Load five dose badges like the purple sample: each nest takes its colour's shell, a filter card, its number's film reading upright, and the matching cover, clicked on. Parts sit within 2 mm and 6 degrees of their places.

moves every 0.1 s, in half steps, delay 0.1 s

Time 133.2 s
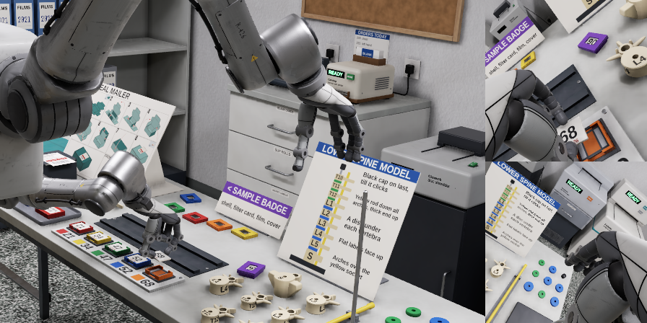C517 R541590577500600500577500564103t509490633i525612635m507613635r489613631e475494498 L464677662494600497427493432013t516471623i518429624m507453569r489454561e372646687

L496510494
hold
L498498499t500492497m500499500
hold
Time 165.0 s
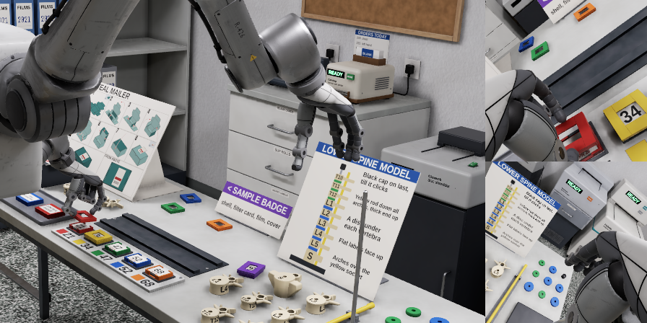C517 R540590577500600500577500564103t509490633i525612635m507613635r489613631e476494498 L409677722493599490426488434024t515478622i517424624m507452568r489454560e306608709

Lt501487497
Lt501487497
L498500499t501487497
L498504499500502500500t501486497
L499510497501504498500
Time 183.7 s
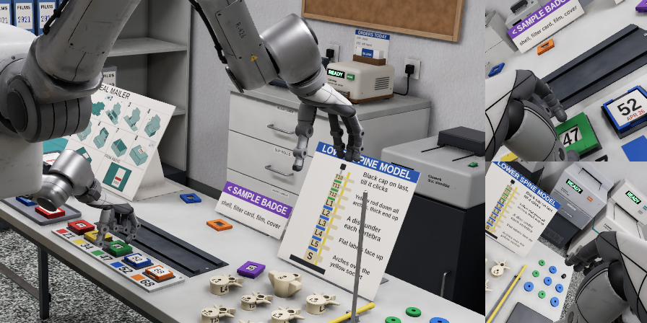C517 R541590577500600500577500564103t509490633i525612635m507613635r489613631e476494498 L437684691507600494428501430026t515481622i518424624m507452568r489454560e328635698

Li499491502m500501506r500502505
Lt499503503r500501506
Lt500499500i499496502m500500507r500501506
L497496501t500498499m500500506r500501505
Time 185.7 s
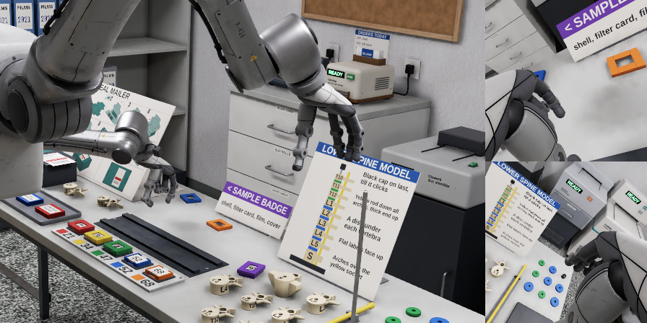C517 R541590577500600500577500564103t509490633i525612635m507613635r489613631e475494499 L457676748497599488444488418034t514484625i517414626m507453580r489457571e354620717

L533496603500488506500
L534498601500490504500
L533500598500490504500
L529502591500490504500
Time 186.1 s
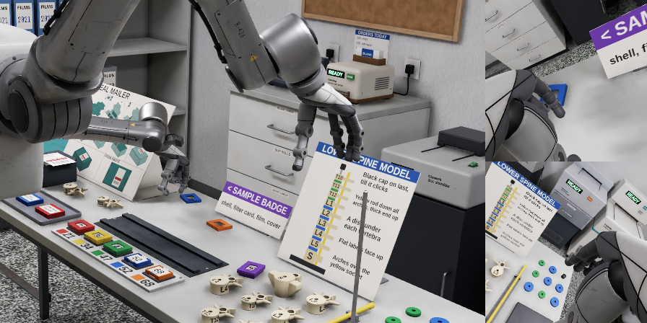C517 R541590577500600500577500564103t509490633i525612635m507613635r489613631e475494498 L464676770494599485452484414034t514484625i517414626m507453580r489457571e370614720

L525502578500492504500
L519508557
L510512534
L502512516
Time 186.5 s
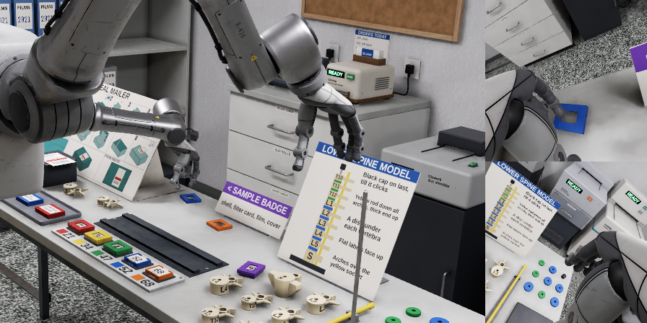C517 R541590577500600500577500564103t509490633i525612635m507613635r489613631e475494498 L470677784492598483456481412034t514484625i517414626m507453580r489457571e390607719

L499506504
hold
hold
hold
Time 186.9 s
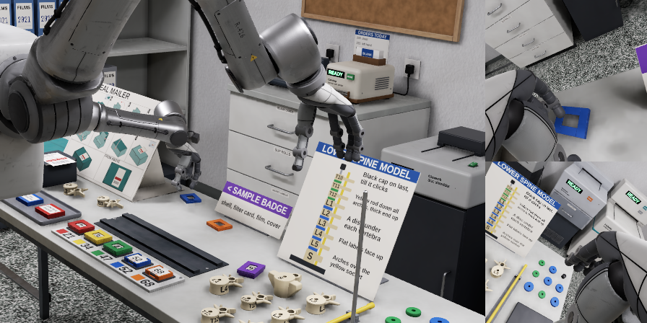C517 R540590577500600500577500564103t509490633i525612635m507613635r489613631e475494498 L470679786492598484456482412034t514484625i517414626m507453580r489457571e394607717

hold
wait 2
L494498498
hold
hold
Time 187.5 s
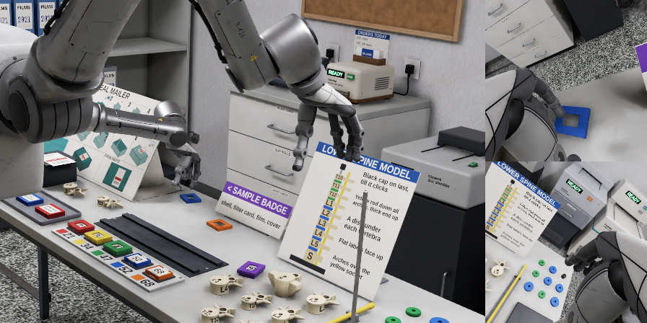C517 R541590577500600500577500564103t509490633i525612635m507613635r489613631e475494498 L470679786492598485456483412034t514484625i517414626m507453580r489457571e394607717

hold
L497510497
L496522494
L496526494500498500500
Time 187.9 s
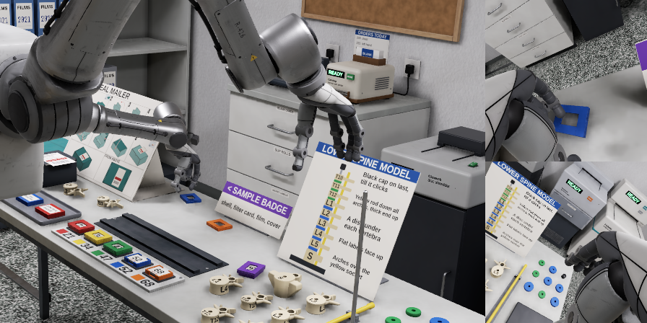C517 R541590577500600500577500564103t509490633i525612635m507613635r489613631e475494498 L470680786492598484456483412034t514484625i517414626m507453580r489457571e394607717

L497522497
L499516497
L497510497
L499504487
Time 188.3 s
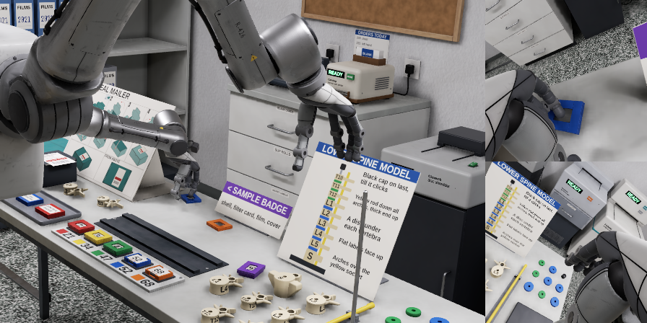C517 R541590577500600500577500564103t509490633i525612635m507613635r489613631e475494498 L470685786492598484457482411034t514484625i517414626m507453580r489457571e397609715

L500500477
L502498473
L502498473
L500498472
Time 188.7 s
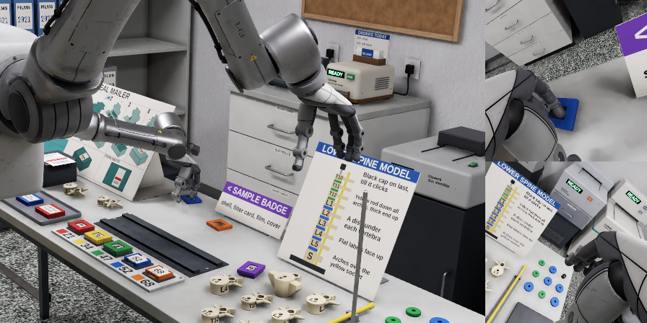C517 R541590577500600500577500564103t509490633i525612635m507613635r489613631e475494498 L471686782492599485457483411034t514484625i517414626m507453580r489457571e394611715

L503496471
L503498471
L502498473e491502501
L502498473
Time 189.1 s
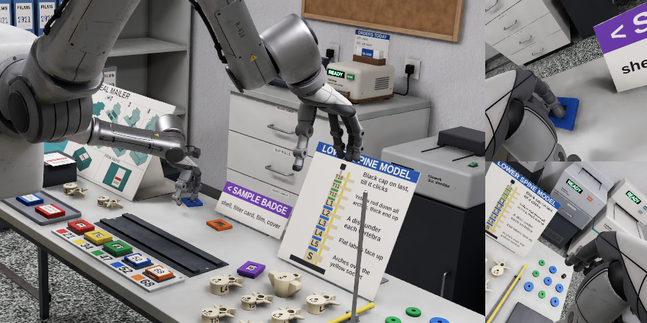C517 R541590577500600500577500564103t509490633i525612635m507613635r489613631e475494499 L471686776492599485457483411034t514484625i517414626m507453580r489457571e390614715

L502498473
L502500473
L503498475
L501494486
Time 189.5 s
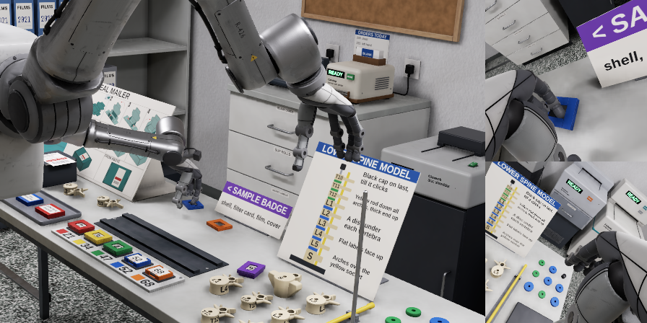C517 R541590577500600500577500564103t509490633i525612635m507613635r489613631e475494498 L472686770492599485457483411034t514484625i517414626m507453580r489457571e387615715

L499490497500502500500
L497484501501512498500
L499478502504524495500
L501476513507542492500
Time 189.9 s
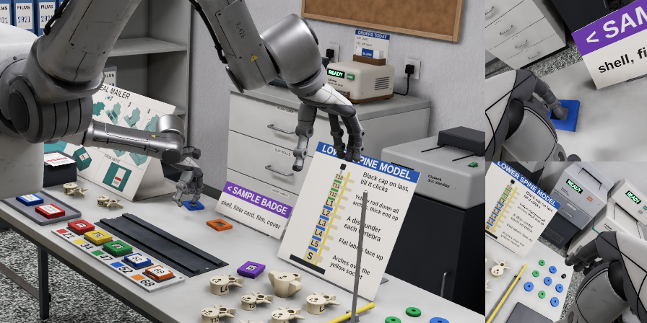C517 R541590577500600500577500564103t509490633i525612635m507613635r489613631e475494498 L473683769492599486452484414034t514484625i517414626m507453580r489457571e385615716

L506476528509558488500
L510482534511566487500
L511490532511566487500
L507492526509550488500
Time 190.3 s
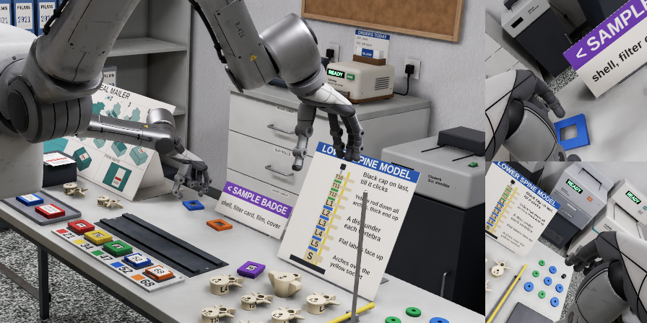C517 R540590577500600500577500564103t509490633i525612635m507613635r489613631e475494498 L475680775496600496419494441034t514484625i517414626m507453580r489457571e381611720

L504494519505532491500
L501494509504516495500
L499496502
hold
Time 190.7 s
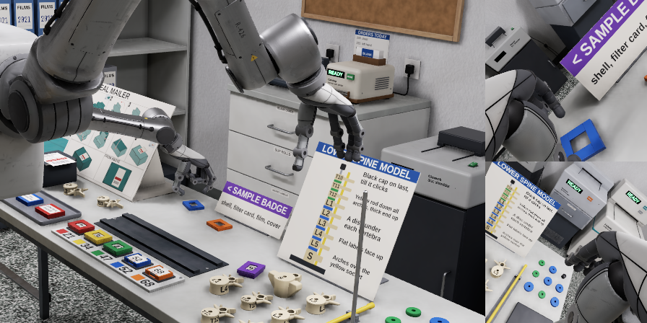C517 R541590577500600500577500564103t509490633i525612635m507613635r489613631e475494498 L476679779500600500409500459034t514484625i517414626m507453580r489457571e382607721

hold
L498508499
L500518500
L500528500
L500530500500502500500
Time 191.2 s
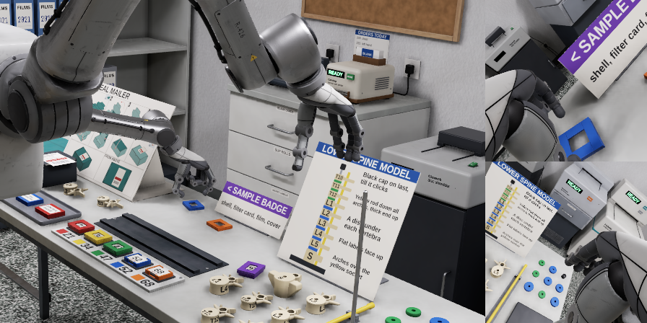C517 R540590577500600500577500564103t509490633i525612635m507613635r489613631e475494498 L476681779500600500409500459034t514484625i517414626m507453580r489457571e384608721

L498526499
L499518497500500500500
L497508497
hold
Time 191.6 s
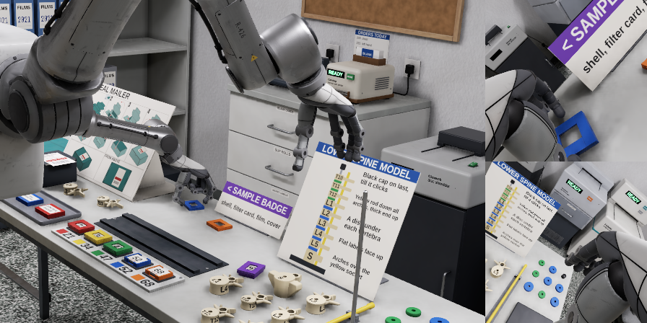C517 R541590577500600500577500564103t509490633i525612635m507613635r489613631e475494498 L477687779500600500408500460034t514484625i517414626m507453580r489457571e388609718

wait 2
Lt501499498i500502498
Lt501496497i500505497
hold
Li500504499
